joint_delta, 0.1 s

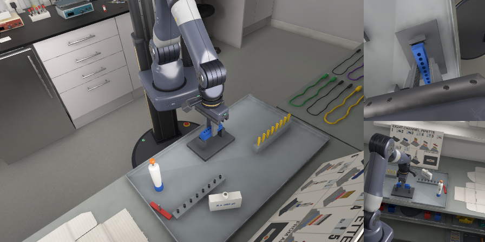R joints 0 32 97 0 51 -105, 469 -2 72, 0 0 -100, -97 -26 0, 22. Torso joints 429. Base. Camera 990 -292 669, -69 25 -68, 41 91 -8

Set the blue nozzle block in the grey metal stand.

R501505502500493499490
